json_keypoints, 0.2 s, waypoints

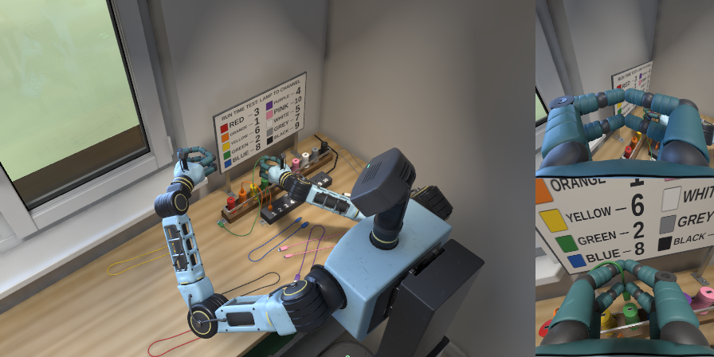R 669 -126 178, 97 -11 -20, -13 -98 -13, 0, tips 18 -5 130, 19 6 131, -19 8 132, -19 -8 131. L 611 153 434, 58 -82 0, -82 -58 0, 0, tips 19 6 109, 19 -7 109, -19 -6 108, -19 7 108. Base. Camera -286 624 1294, 56 -44 -70, -64 -77 -2
{"right": {"points": [551.6, -113.4, 201.8, 669.9, -116.3, 179.4, 667.2, -136.0, 176.8], "thumb": [18.4, -4.8, 130.3], "index": [18.6, 6.0, 131.0], "middle": [-18.6, 8.4, 131.7], "ring": [-18.6, -7.5, 131.4]}, "left": {"points": [541.4, 250.7, 434.1, 602.7, 147.0, 433.8, 619.0, 158.6, 433.9], "thumb": [18.6, 6.4, 108.7], "index": [18.6, -6.6, 108.8], "middle": [-18.6, -6.3, 108.4], "ring": [-18.6, 6.7, 108.3]}, "base": [0.0, 0.0, 0.000]}

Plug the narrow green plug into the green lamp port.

{"right": {"points": [551.9, -114.5, 192.4, 670.2, -117.3, 170.3, 667.6, -137.0, 167.6], "thumb": [18.4, -0.8, 129.3], "index": [18.6, -1.0, 128.0], "middle": [-18.6, -1.6, 127.7], "ring": [-18.6, 1.5, 127.4]}, "left": {"points": [542.7, 251.6, 434.5, 602.3, 147.0, 434.3, 618.8, 158.3, 434.3], "thumb": [18.6, 5.3, 108.2], "index": [18.6, -5.1, 107.6], "middle": [-18.6, -3.9, 107.0], "ring": [-18.6, 5.2, 106.9]}, "base": [0.4, 0.4, 0.001]}
